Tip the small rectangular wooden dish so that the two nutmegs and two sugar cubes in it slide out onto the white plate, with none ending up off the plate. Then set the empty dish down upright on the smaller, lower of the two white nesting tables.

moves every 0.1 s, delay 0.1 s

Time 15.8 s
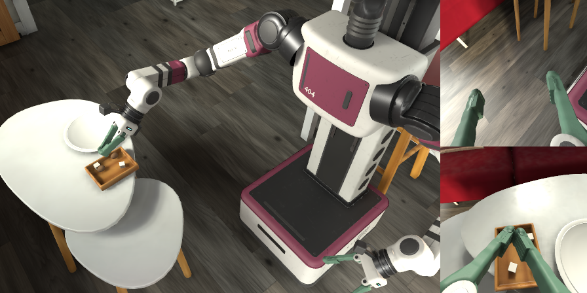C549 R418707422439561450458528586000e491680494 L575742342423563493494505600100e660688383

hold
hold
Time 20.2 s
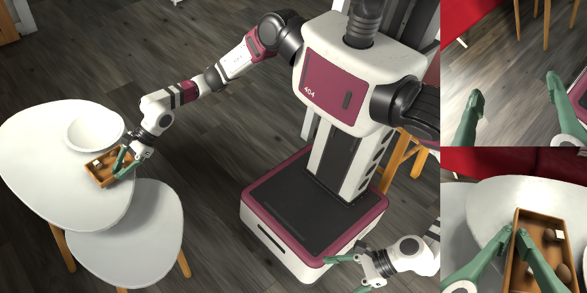C549 R426721414440560447435501576005e500690488 L575742342423563493494505600100e660688383

R491472506494508493500
R488479507492510492500
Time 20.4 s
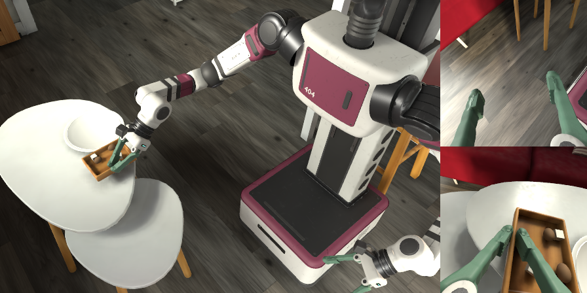C549 R425714415440561448439507579005e497687489 L575742342423563493494505600100e660688383

R486485510491511492500
R486488512491511493500
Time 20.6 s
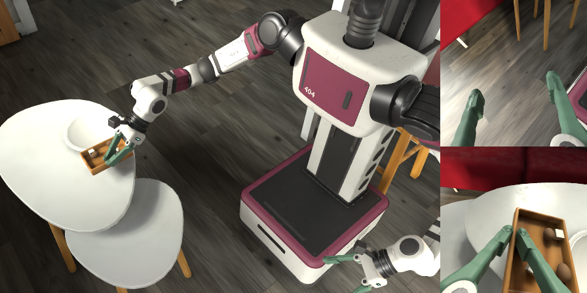C549 R422710417440561449447517583005e494684490 L575742342423563493494505600100e660688383

R486490514491511493500
R485490515490511493500
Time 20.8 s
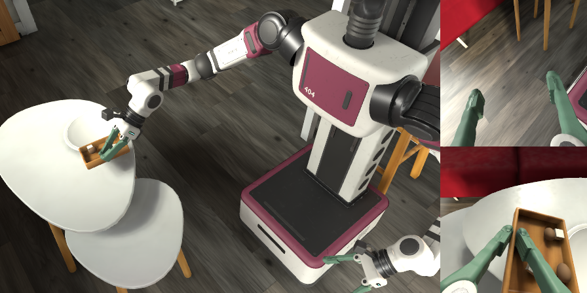C549 R419707420439561450455526586005e492682492 L575742342423563493494505600100e660688383

R484489516490511494500
R485489517490511494500
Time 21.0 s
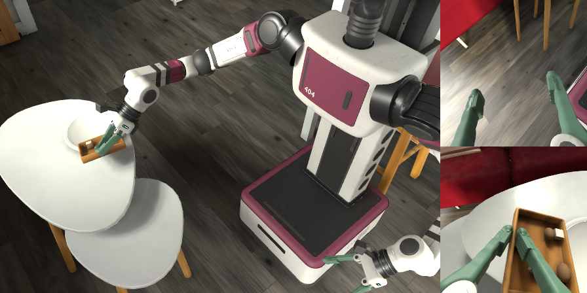C549 R415705423439561450464535587005e491679494 L575742342423563493494505600100e660688383

R485490518489510494500
R485491518489510495500
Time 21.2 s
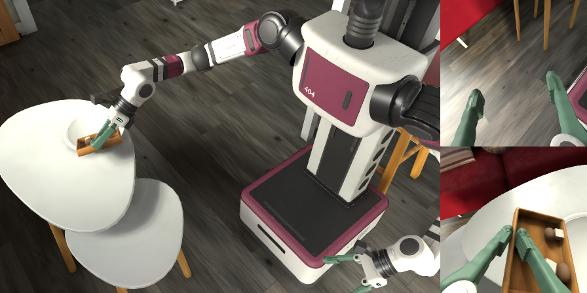C549 R412703427437560450473544586005e489677495 L575742342423563493494505600100e660688383

R488492515491509497500
R491494511494506498500
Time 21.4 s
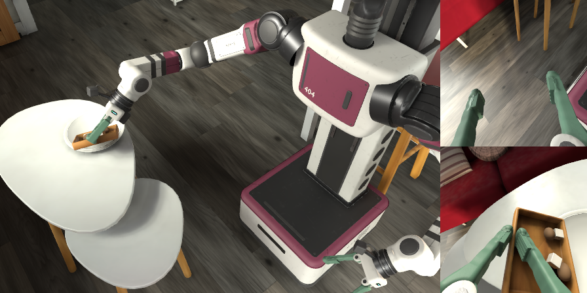C549 R409701431436558450481552584005e489674498 L575742342423563493494505600100e660688383

R495497506497503499500
hold
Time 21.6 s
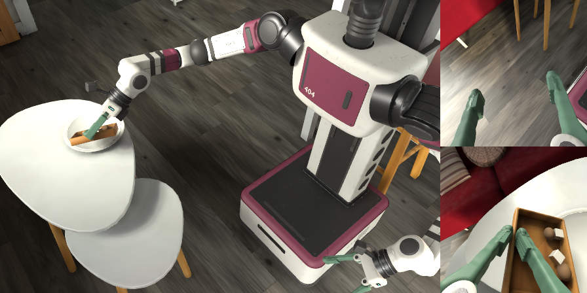C549 R407700433435557450485555582005e489673499 L575742342423563493494505600100e660688383

hold
hold
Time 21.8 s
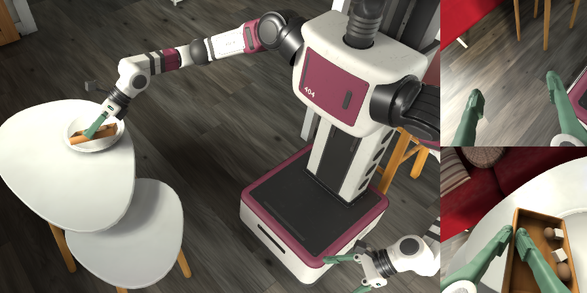C549 R407700433435557450485555582005e489673499 L575742342423563493494505600100e660688383

hold
R497498505497503498500
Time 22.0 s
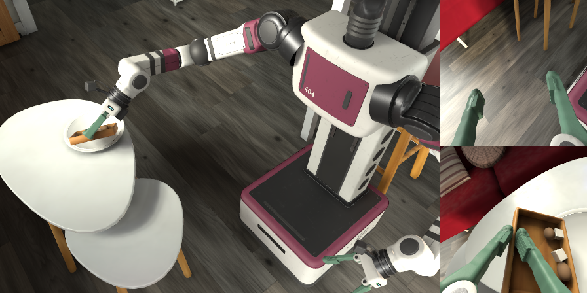C549 R407700433435557450485555582005e489673499 L575742342423563493494505600100e660688383

R493495511493506497500
R489494516489508497500
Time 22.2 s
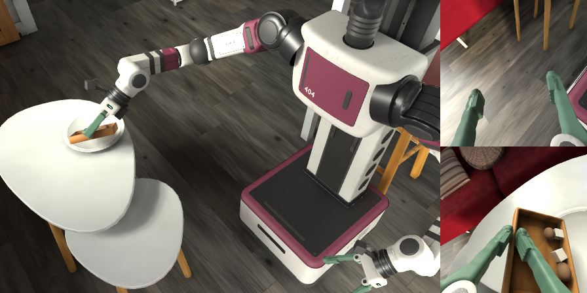C549 R406699435434556450489558580005e489673499 L575742342423563493494505600100e660688383

R487495519487509496500
R488497519485510496500
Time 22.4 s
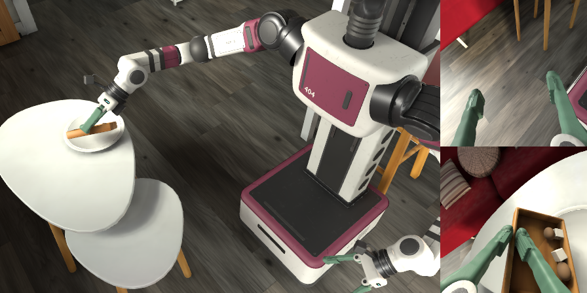C549 R403698438433554449496566575005e489672501 L575742342423563493494505600100e660688383

R489499517485510497500
R491501515485509498500
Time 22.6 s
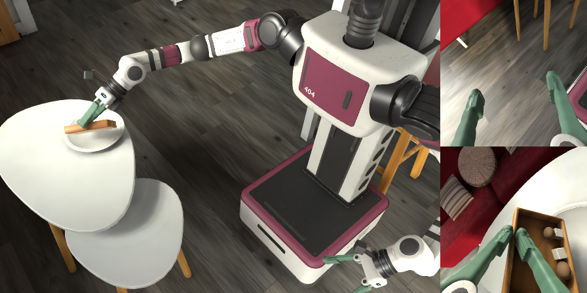C549 R401698443431550448503574567005e489672502 L575742342423563493494505600100e660688383

R493502513484509498500
R494503512483509498500
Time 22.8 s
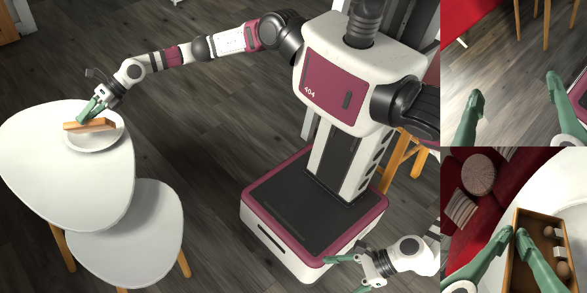C549 R399698446428545447509582557005e491673503 L575742342423563493494505600100e660688383

R496503512483508499500
R497502513483507499500
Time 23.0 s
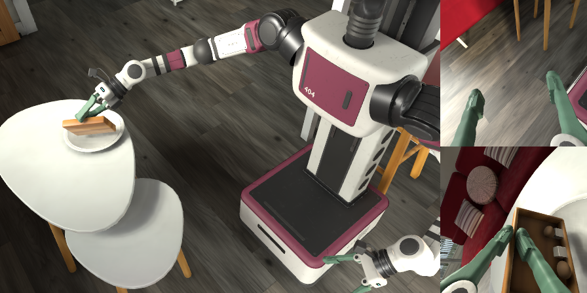C549 R398699448425539446514588545005e492675503 L575742342423563493494505600100e660688383

R497501514483506500500
R498501514482506500500
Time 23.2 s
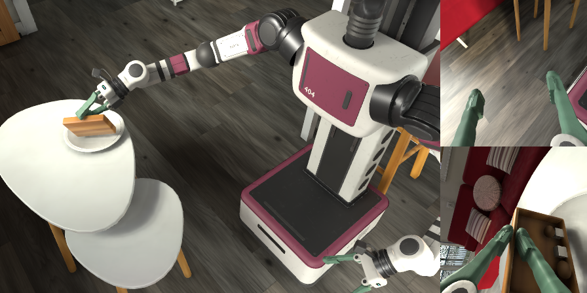C549 R397699451423532445516593532005e495678502 L575742342423563493494505600100e660688383

R499501515482506500500
R500500515482505501500
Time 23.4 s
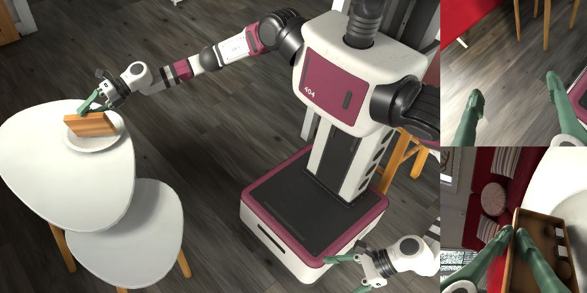C549 R397700455421525444518597518005e497681501 L575742342423563493494505600100e660688383

R500500515482504501500
R499500514481503500500
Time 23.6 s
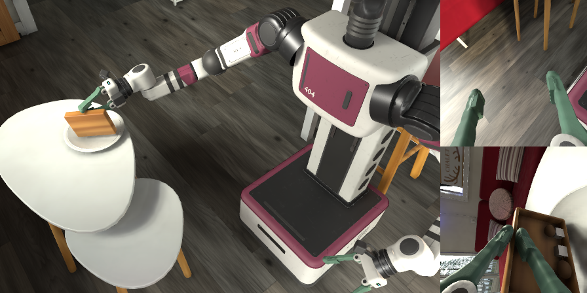C549 R397700458419517444517598504005e500684501 L575742342423563493494505600100e660688383

R499499513481503499500
R498498513482502497500
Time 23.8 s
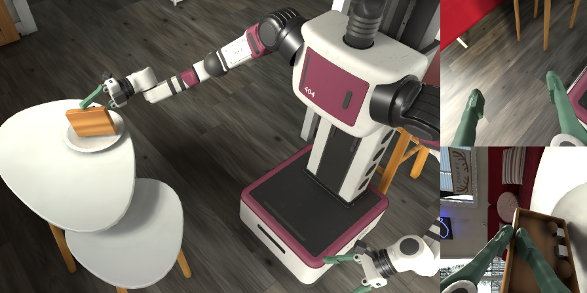C549 R396700462418509443518598490005e501685500 L575742342423563493494505600100e660688383

R497498513482501496500
R496498511482501495500
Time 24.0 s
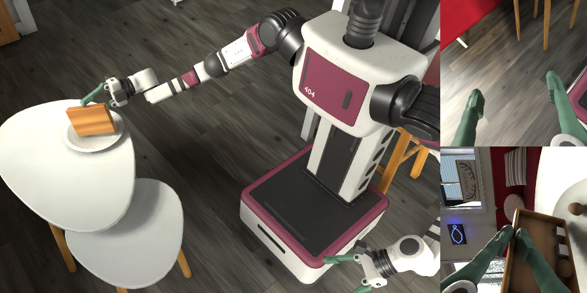C549 R396700465417503444520595476005e501686500 L575742342423563493494505600100e660688383

R495498509482501494500
R495499507484500494500
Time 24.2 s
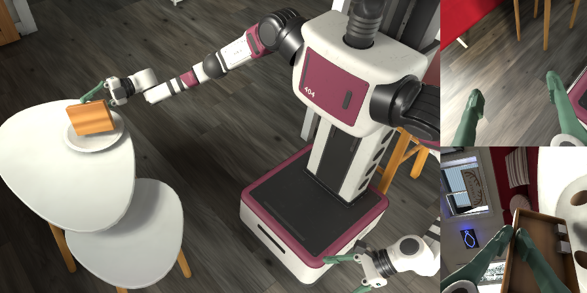C549 R395699467417499444524590463005e500686499 L575742342423563493494505600100e660688383

R496500506487500495500
R497501505491500496500
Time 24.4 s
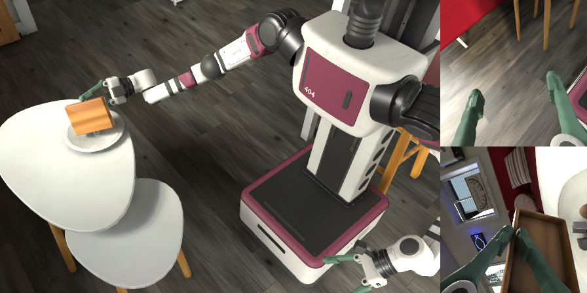C549 R394699468417496444527584453005e499685497 L575742342423563493494505600100e660688383

R498501504494500498500
R499500502496500499500
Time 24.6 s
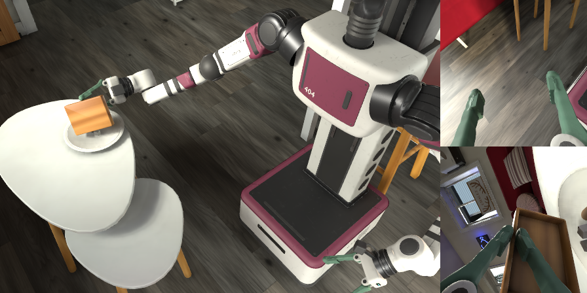C549 R393700470417494444530580448005e498685496 L575742342423563493494505600100e660688383

hold
hold
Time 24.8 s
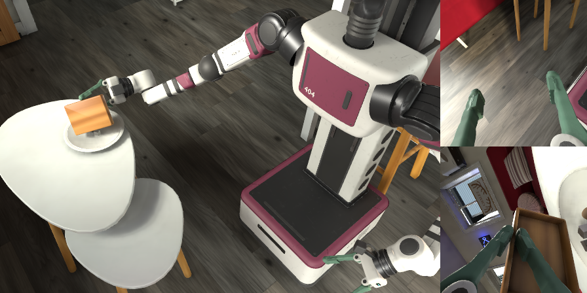C549 R393700470417494445530579446005e497685495 L575742342423563493494505600100e660688383

R501493496506499502500
R502487491512497504500
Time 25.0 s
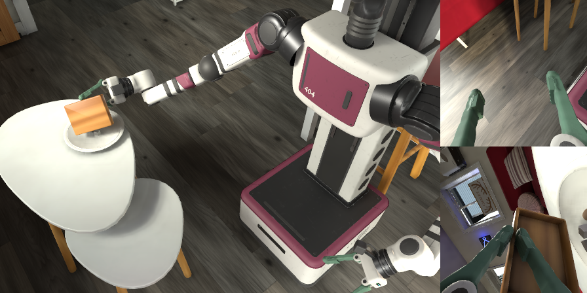C549 R393700470417494444530579447005e497685495 L575742342423563493494505600100e660688383

R504483485517495505500
R506482480520494507500
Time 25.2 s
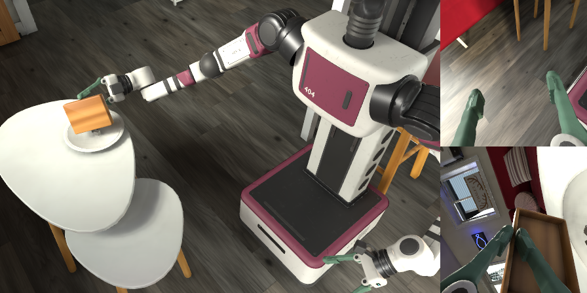C549 R394696467419498442528586457005e498684497 L575742342423563493494505600100e660688383

R509486475522493509500
R512490470522492509500
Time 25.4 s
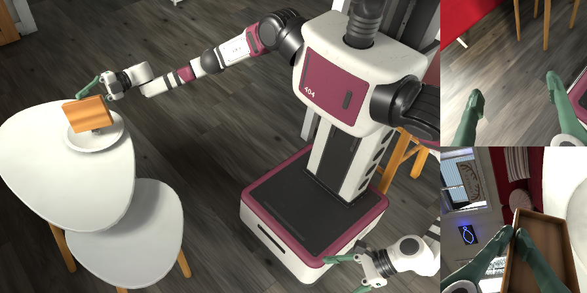C549 R395692462422503438525593473005e498683501 L575742342423563493494505600100e660688383

R514496467521492509500
R517499464520491510500
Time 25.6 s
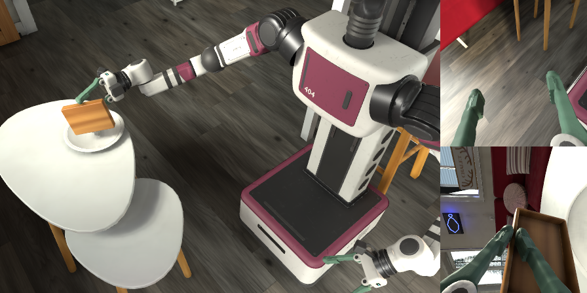C549 R398691455425509435519598491005e499682502 L575742342423563493494505600100e660688383

R520501460520490510500
R521502457520489510500
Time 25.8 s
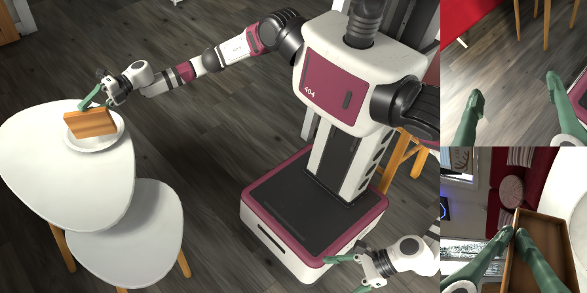C549 R402691447428513432511599508005e499683502 L575742342423563493494505600100e660688383

R523503456520489510500
R526505455519488510500
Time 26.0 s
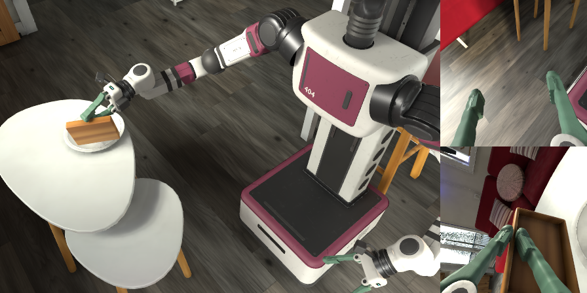C549 R406692437432519429502597524005e499683501 L575742342423563493494505600100e660688383

R528505454519487511500
R529504453518487511500
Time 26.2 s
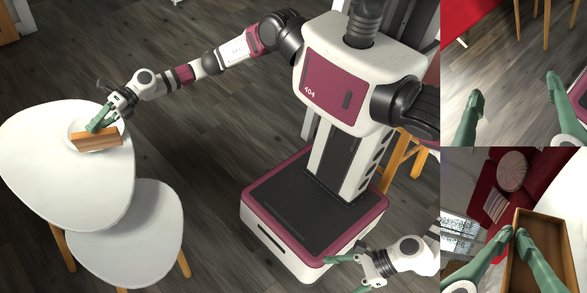C549 R412693427436524427491592537005e498684499 L575742342423563493494505600100e660688383

R530504453518487511500
R530505454518486511500
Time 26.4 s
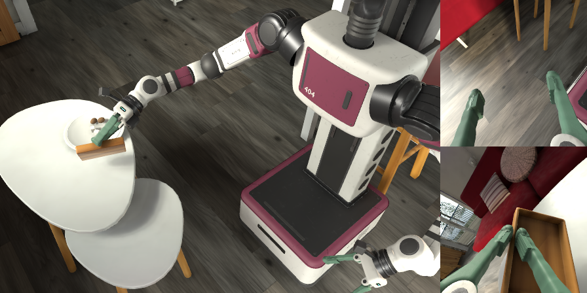C549 R419694417440528425479585548005e497684497 L575742342423563493494505600100e660688383

R531507456518486511500
R531507456517486512500
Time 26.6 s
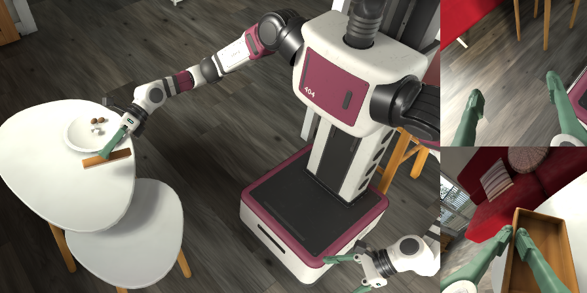C549 R425695407445533423466575557005e497686492 L575742342423563493494505600100e660688383

R531509458516485512500
R531511460516485511500
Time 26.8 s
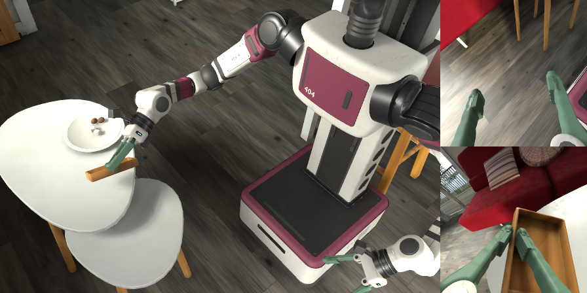C549 R432697397449538423453564562005e497688487 L575742342423563493494505600100e660688383

R531512462515484512500
R530512465515484512500
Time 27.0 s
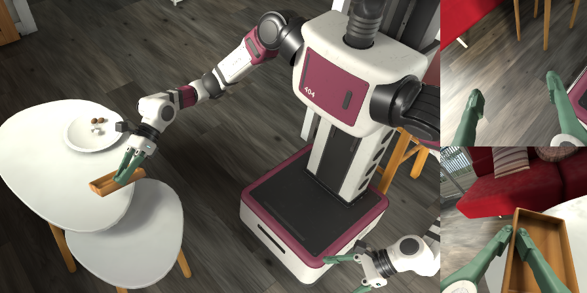C549 R438699389454543422441551563005e498691480 L575742342423563493494505600100e660688383

R528514469515484512500
R526516472514484513500
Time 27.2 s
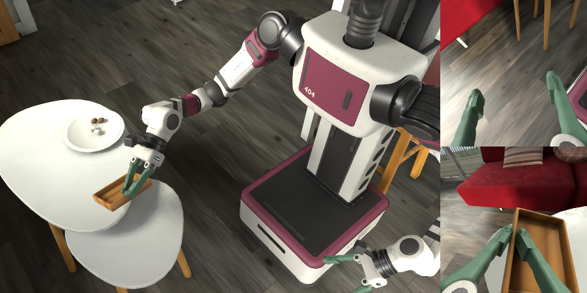C549 R445702381459548422429538560005e500693473 L575742342423563493494505600100e660688383

R524521476513483513500
R521527480513483512500
